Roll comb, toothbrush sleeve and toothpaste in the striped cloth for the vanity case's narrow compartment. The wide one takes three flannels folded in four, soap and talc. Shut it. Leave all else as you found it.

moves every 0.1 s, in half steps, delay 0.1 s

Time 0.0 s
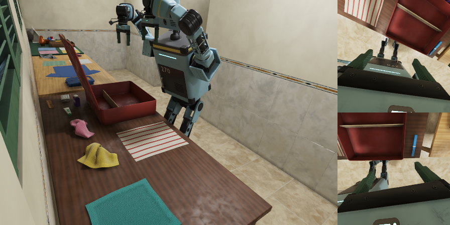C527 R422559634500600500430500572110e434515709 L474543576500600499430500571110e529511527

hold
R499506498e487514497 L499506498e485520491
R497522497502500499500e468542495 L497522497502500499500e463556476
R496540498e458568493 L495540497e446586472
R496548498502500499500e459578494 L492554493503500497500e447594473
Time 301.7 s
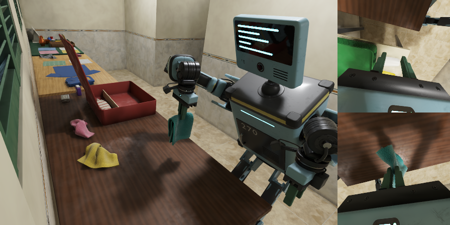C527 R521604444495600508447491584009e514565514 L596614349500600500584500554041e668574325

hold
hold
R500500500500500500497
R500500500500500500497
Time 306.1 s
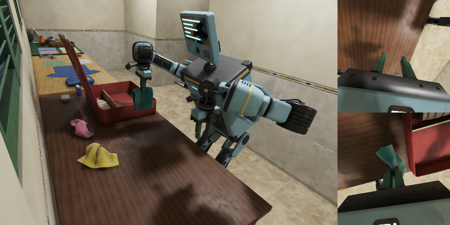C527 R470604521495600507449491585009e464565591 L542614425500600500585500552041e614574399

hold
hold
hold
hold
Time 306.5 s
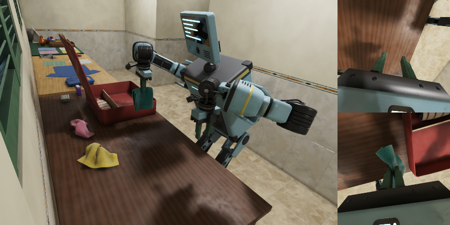C527 R470604521495600508449491585009e464565591 L542614424500600500585500552041e614574399

hold
hold
hold
hold
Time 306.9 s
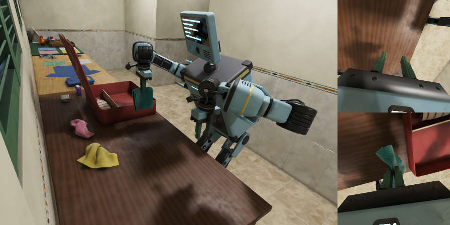C527 R470604521495600508449491585009e464565591 L542614424500600500585500552041e614574399

hold
hold
hold
hold
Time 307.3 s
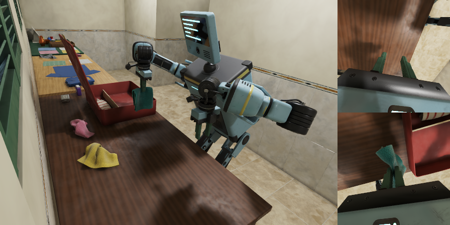C527 R470604521495600508449491585009e464565591 L542614424500600500585500552041e614574399

hold
hold
hold
hold
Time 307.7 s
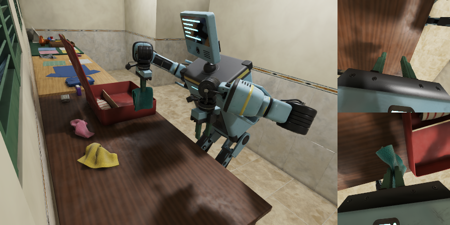C527 R470604521495600508449491585009e464565591 L542614424500600500585500552041e614574399

hold
hold
hold
hold
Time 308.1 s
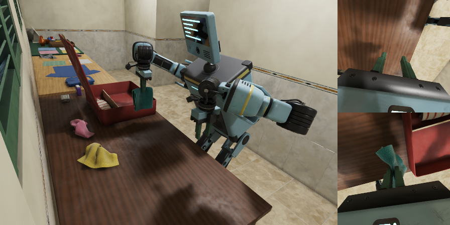C527 R470604521495600508449491585009e464565591 L542614424500600500585500552041e614574399

hold
hold
R491500518498504501500
R478500536498510501500
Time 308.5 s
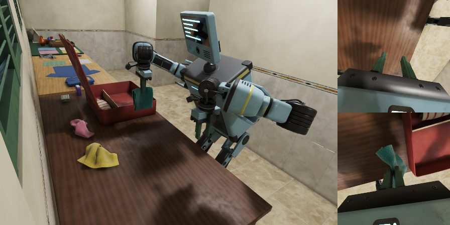C527 R470604521495600508449491585009e464565591 L542614424500600500585500552041e614574399

R469500554497514503500
R464502563498518504497
R461502570498522504497
R461504570498524504497e513512570
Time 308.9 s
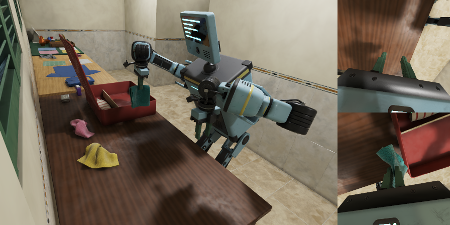C527 R464604531494600507458491590009e464568602 L542614424500600500585500552041e614574399

R463504569498524504497
R463504569499526506497
R463510569499528506497
R466514569499532506497
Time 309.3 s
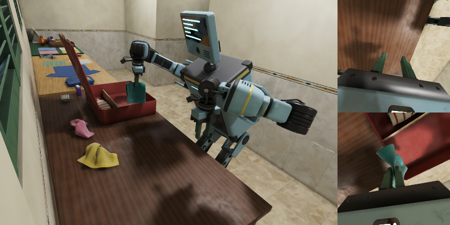C527 R456605547492599507475492596008e467572617 L542614424500600500585500552041e614574399

R467520568499534506497
R466522566499534506497
R469526564501534504497
R470528565501536504497
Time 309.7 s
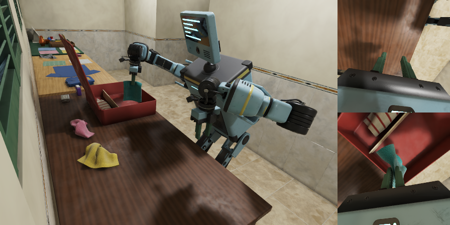C527 R449609562489599508499492600008e472578628 L542614424500600500585500552041e614574399

R470526565501536504497e525518544
R472524567501536504497
R470522568501534504497
R469522569501532502497
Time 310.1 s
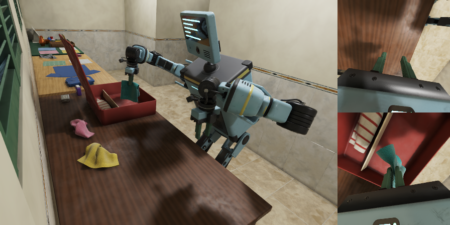C527 R443615576489599511525492596008e477583638 L542614424500600500585500552041e614573399

R469518569502530499497
R469516569502530499497
R469514569500530500497
R469514569499530498497
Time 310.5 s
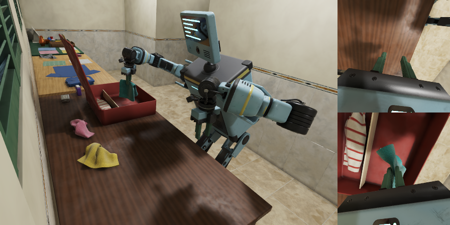C527 R436619591493599514547491588008e482587644 L542614424500600500585500552041e614573399

R470514571500530497497
R471514570500528497497
R471514570502528499497
R474516570500528497497
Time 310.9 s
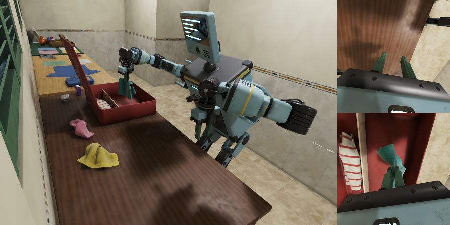C527 R430622607498599515564490576008e486590648 L542614424500600500585500552041e614573399

R480518570499526496497
R485520571497524497497
R492520566498522494497
R497518559497520493497
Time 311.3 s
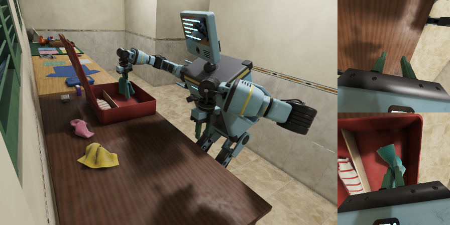C527 R425626623504599513577489562008e488592651 L542614424500600500585500552041e614573399

R499514547498516494497
R501510536499512496497
R501506520499506498497
R499502506500502500497
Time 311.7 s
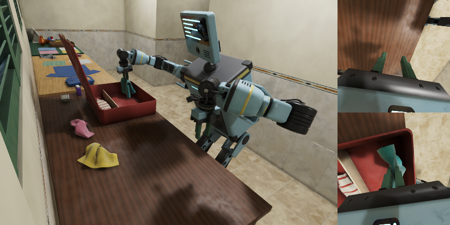C527 R425630633510599510584486553008e490593652 L542614424500600500585500552041e614573399

R500500500500500500497
R499500498500502500497
hold
R500498500501500502497
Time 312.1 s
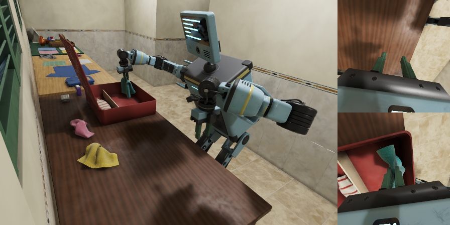C527 R425630634510599510584486552008e491594652 L542614424500600500585500552041e614573399

R502498499502500499497
hold
R500500500500502500500
R498500501500502500497
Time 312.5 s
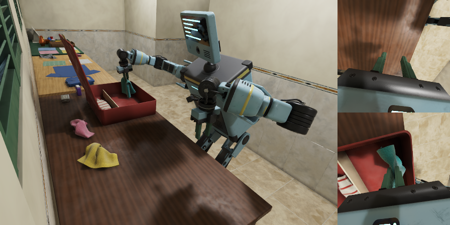C527 R425630634510599510584486553008e490593652 L542614424500600500585500552041e614573399

R500500500500500500497
R500500500500500500497
hold
R500500500
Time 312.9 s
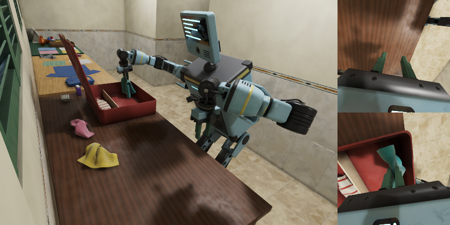C527 R425630634510599510584486553008e490593652 L542614424500600500585500552041e614573399

hold
hold
hold
hold
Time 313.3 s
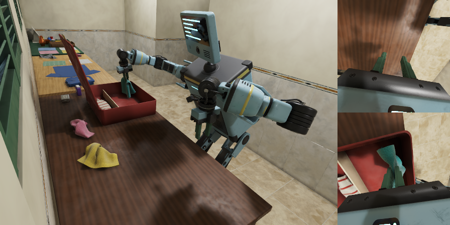C527 R425630634510599510584486552008e490593652 L542614424500600500585500552041e614573399

hold
hold
hold
hold
